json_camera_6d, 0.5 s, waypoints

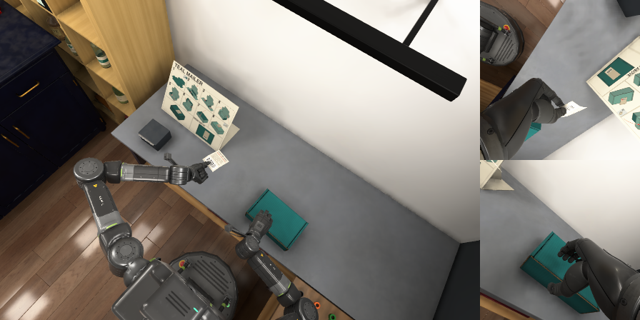R 80 279 1265, 4 21 98, 55 -82 16, 61, tips 15 9 125, 21 85 125, 4 85 125, -12 86 122, -28 87 109. L -148 18 1272, 67 -45 59, 31 -56 -77, 0, tips 15 -43 124, 17 -53 126, 6 -45 63, -10 -43 56, -22 -42 51. Base. Camera 1374, 8 -40 -91
{"right": {"position": [0.080, 0.279, 1.265], "rotation": [-0.835, -0.529, 0.151, 0.548, -0.821, 0.158], "gripper": 0.061, "thumb": [0.015, 0.009, 0.125], "index": [0.021, 0.085, 0.125], "middle": [0.004, 0.085, 0.125], "ring": [-0.012, 0.086, 0.122], "little": [-0.028, 0.087, 0.109]}, "left": {"position": [-0.148, 0.018, 1.272], "rotation": [-0.675, -0.698, 0.238, 0.306, -0.559, -0.771], "gripper": 0.000, "thumb": [0.015, -0.043, 0.124], "index": [0.017, -0.053, 0.126], "middle": [0.006, -0.045, 0.063], "ring": [-0.010, -0.043, 0.056], "little": [-0.022, -0.042, 0.051]}, "base": [0.000, 0.000, 0.000]}

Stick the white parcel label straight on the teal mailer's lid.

{"right": {"position": [0.076, 0.276, 1.265], "rotation": [-0.835, -0.527, 0.156, 0.548, -0.822, 0.158], "gripper": 0.061, "thumb": [0.015, 0.009, 0.124], "index": [0.021, 0.085, 0.125], "middle": [0.004, 0.085, 0.125], "ring": [-0.012, 0.086, 0.122], "little": [-0.028, 0.087, 0.109]}, "left": {"position": [-0.153, 0.016, 1.275], "rotation": [-0.674, -0.698, 0.241, 0.304, -0.560, -0.771], "gripper": 0.000, "thumb": [0.016, -0.055, 0.120], "index": [0.018, -0.041, 0.121], "middle": [0.006, -0.044, 0.064], "ring": [-0.010, -0.042, 0.056], "little": [-0.022, -0.042, 0.051]}, "base": [0.000, -0.004, -0.002]}
